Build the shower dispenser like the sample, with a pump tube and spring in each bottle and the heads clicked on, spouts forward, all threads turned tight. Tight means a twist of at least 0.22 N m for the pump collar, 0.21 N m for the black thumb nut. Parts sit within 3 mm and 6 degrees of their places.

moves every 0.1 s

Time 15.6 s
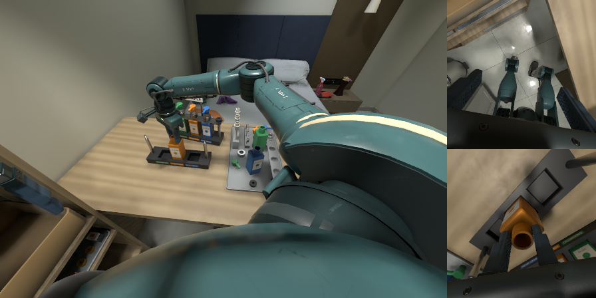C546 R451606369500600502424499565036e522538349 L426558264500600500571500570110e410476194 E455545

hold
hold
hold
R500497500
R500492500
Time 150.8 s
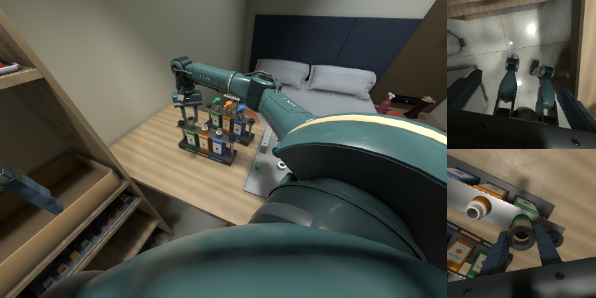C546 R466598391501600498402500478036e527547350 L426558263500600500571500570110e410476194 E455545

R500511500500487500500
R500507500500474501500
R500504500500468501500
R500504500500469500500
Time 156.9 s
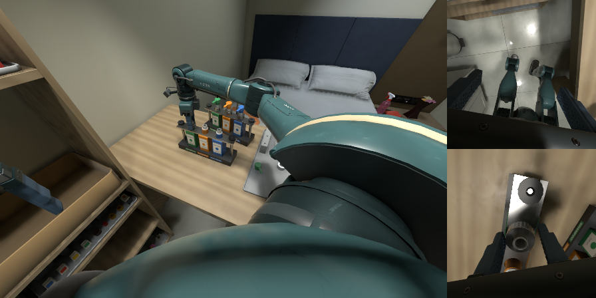C546 R466603390500600498492502600047e527551350 L426558263500600500571500570110e410476194 E455545

R501500500501447501500
R500499500500446501500
R500500500500446501500
R500500500500446502500
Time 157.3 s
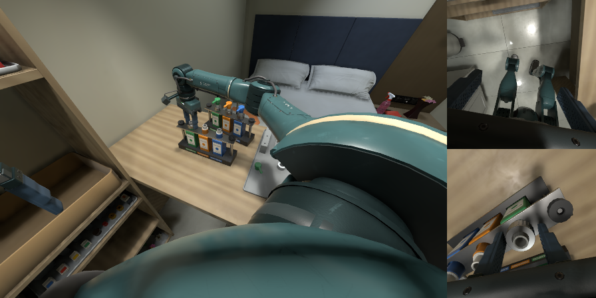C546 R466603390501600498431502572047e527550350 L426558263500600500571500570110e410476194 E455545

R500500500500447502500
R500499500501446501500
R499500500501446501500
R500500500500446501500
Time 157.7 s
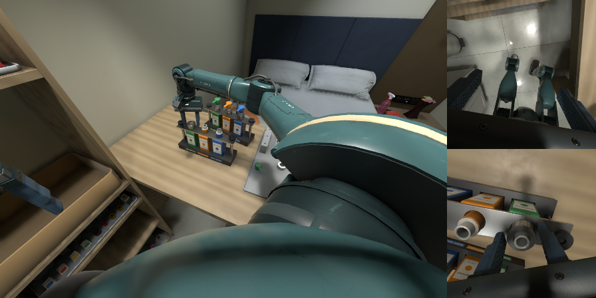C546 R466603390501600498400500491047e528549350 L426558263500600500571500570110e410476194 E455545

R500500500500447501500
R500500500500458501500
R500500500500479501500
hold
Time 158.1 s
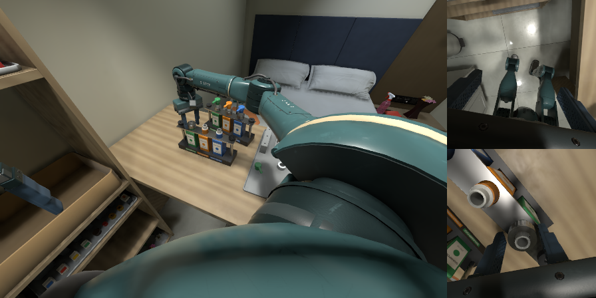C546 R466603390501600498420499440047e528549350 L426558263500600500571500570110e410476194 E455545

hold
R500500500500501500480
hold
hold
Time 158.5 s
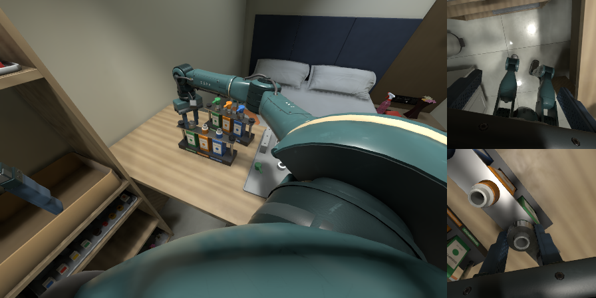C546 R466603390500600498421499439038e528549350 L426558263500600500571500570110e410476194 E455545

hold
R500500500500503499500
R500500500500522499500
R500500500500542499500
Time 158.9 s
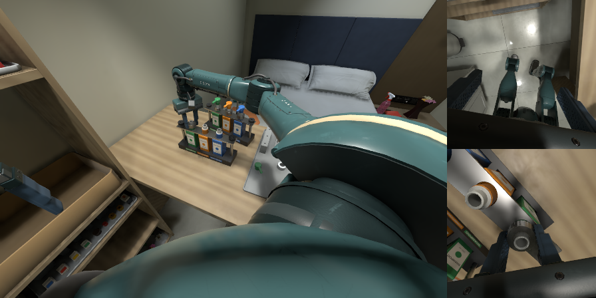C546 R466603390501600498414500449037e528549350 L426558263500600500571500570110e410476194 E455545

R500500499500552499500
R500500499499554498500
R501500500499553498500
R501500500499553498500
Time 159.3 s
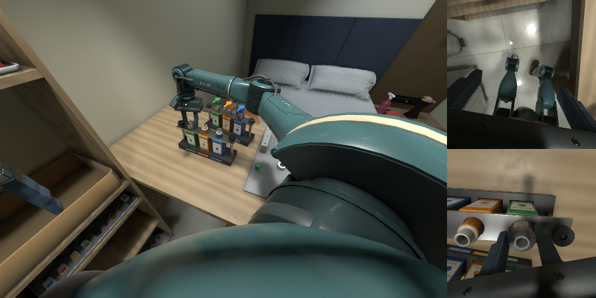C546 R466603390500600498403501524037e528549350 L426558263500600500571500570110e410476194 E455545

R501500499499553498500
R501500499499554498500
R501500499499554498500
R501500499498554498500
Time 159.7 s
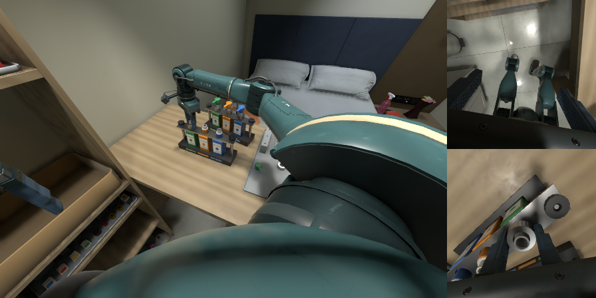C546 R466603390500600499449501586037e528550350 L426558263500600500571500570110e410476194 E455545

R501501499498554498500
R501501499498554498500
R501501499498554498500
R500501499497554498500
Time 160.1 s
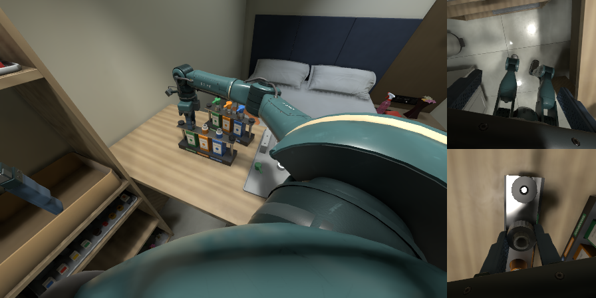C546 R466603390500600499525501597037e528551350 L426558263500600500571500570110e410476194 E455545

R500501499497554499500
R500501499498554499500
R500501499498554499500
R499501499498554499500
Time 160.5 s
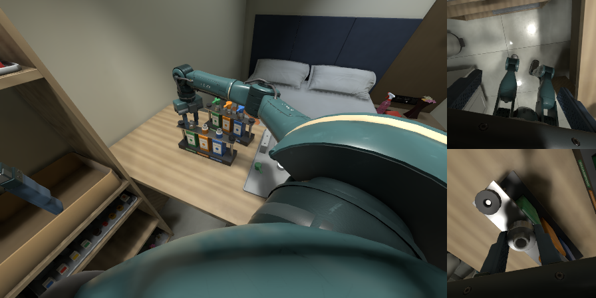C546 R466603390501600498586500551037e528552349 L426558263500600500571500570110e410476194 E455545

R499501499499554499500
R499501499499554499500
R500501500499554499500
R500501500499554499500
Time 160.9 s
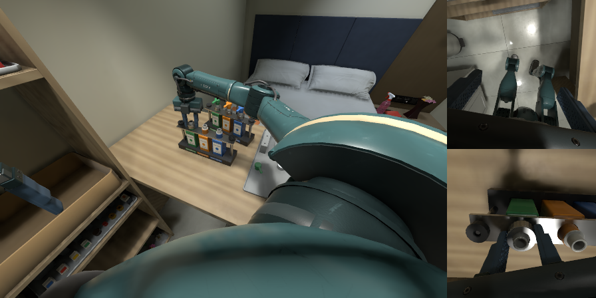C546 R466603390500600498597499474037e527553349 L426558263500600500571500570110e410476194 E455545

R500501500499554499500
R500501500499553498500
R500501500498553498500
R500501500498554498500
